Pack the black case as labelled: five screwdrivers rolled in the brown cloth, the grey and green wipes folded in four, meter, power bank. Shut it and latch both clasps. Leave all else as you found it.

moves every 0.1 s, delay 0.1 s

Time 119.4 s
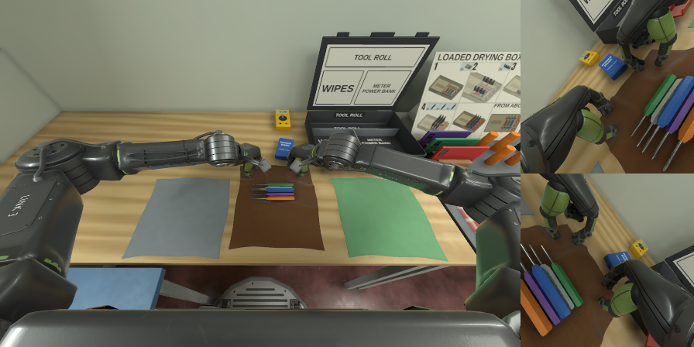C552 R535623346498600503457496590021t515530624i524566625m506566625r490541565l479539558e615574288 L497624347501600503458504409023t515472624i524433625m506434625r490460566l479461559e412568302 E500552

Rt501509498i500498499m500497499r500500499l500501499 Lt503473489i498513496m499513495r500500497l501500497
Rt500503500i500499500m500498500r499500500l500501500 Lt502478491i499512497m499511496r500500497l501499498
Rt501511497i499494499m500494498r500500498l500500498 Lt501490496i499507498m500506498r500500497l501499498
Rt501515494i499491498m499491497r500500497l500500497 Lt498519507i501494503m501490505r500500502l500500503
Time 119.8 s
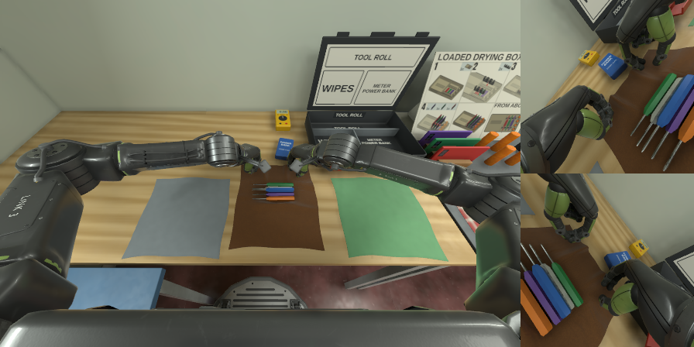C552 R535623346498600503457497590014t516535623i524564624m506564624r490540566l479539559e615574288 L497624346501600503458504409000t517451617i523443623m505446621r490460562l479460556e412568302 E500552

Rt501514495l501500497 Lr500501503l500500503
Rt501514494i499492497m499492497r500500497l501501497 Lt498515506i501496502m500493504
Rt499486505i501504502m501505503r500500503l500500503 Lr500500502l500500502
Rt499492503i500503501m501503502r500500503l500500503 Lt500497501i500504500m500505500r500499502l500501502
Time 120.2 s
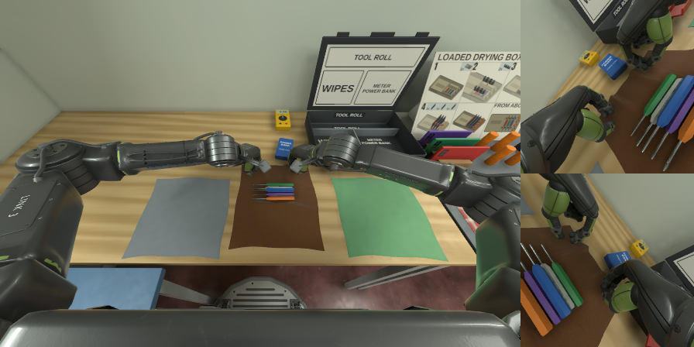C552 R535623346498600503457496590000t516548619i523557623m505555622r490540562l479540556e615574288 L497624346502600504458504409012t515465623i523438625m506438625r490461564l479460558e412568302 E500552

Rt499490505i501502502m501502503r500500504l500499504 Lt500496501i500505500m500505500
Rt499498502i501499501m500498501 Li500505500m500505500
Rt500500502m500497501 Lt500495500i500505500m500505500
Rt500502501i500496500m500496500 Lt500494500i500505500m500505500
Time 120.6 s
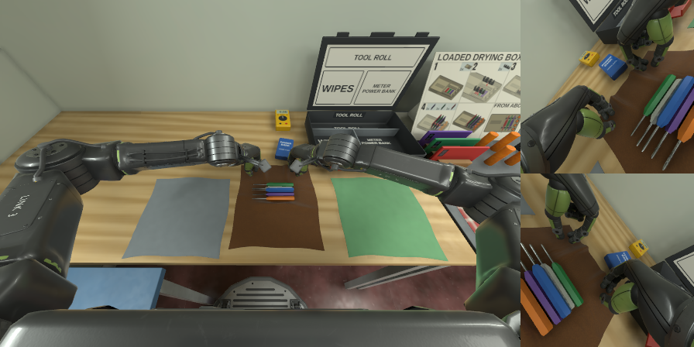C552 R535623346498600503457496590006t515538623i524560625m506557625r490540566l479539560e615574288 L497624346502600503458504409006t515463625i524443626m506443626r490460566l479461560e412568302 E500552

Rt500503500i500496500m500496500 Lt500493500i500506500m500506500
Rt500504500i500496500m500495500 Lt500492499i500506499m500506499
Rt500504500i500496500m500496500 Lt500492499i500506499m500506500
Rt500504500i500496500m500495500 Lt501489496i499505498m500504498l500500499
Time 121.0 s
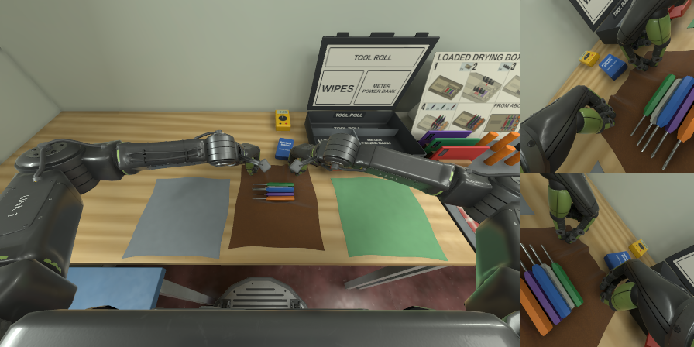C552 R535623346498600503457496590000t515540624i524555625m506553625r490540566l479539560e615574288 L497624347502600503458504409000t515459626i524449626m506449626r490460566l479461560e412568302 E500552

Rt500505500i500495500m500495500 Lt503472488i496513495m498513493r500500498l500500497
Rt500505500i500495500 Lt505457477i493520490m497519487r500500497l501500497
Rt500506499i499495499 Lt506455474i492521489m496521486
Rt501513495i498494497m499493496r500500499l500500499 Lt505456475m495519488r500500497l501499497
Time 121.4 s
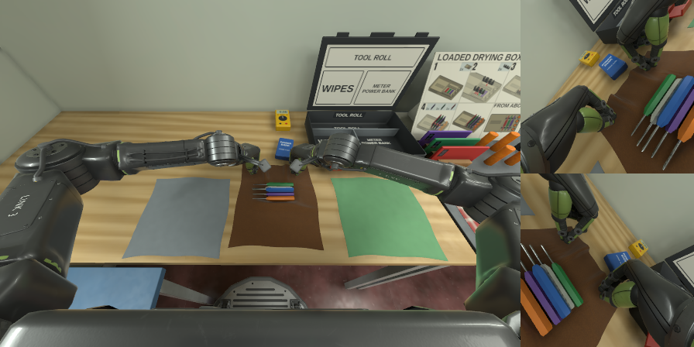C552 R535622346498600503457496590000t515541625i525551626m507549626r490540566l479539560e615574288 L497624347501600503458504409000t516456625i525452625m508452625r490460564l479461558e412568302 E500552

Rt503529486i495487494m498486491r500500497l500500498 Lm497519488r500500497
Rt505541476i494481491m497480487l501500497
Rt505541476i494480490m497480487r500500497 Lr500500497l500500498
Rr500500497l501501497 Ll500500498
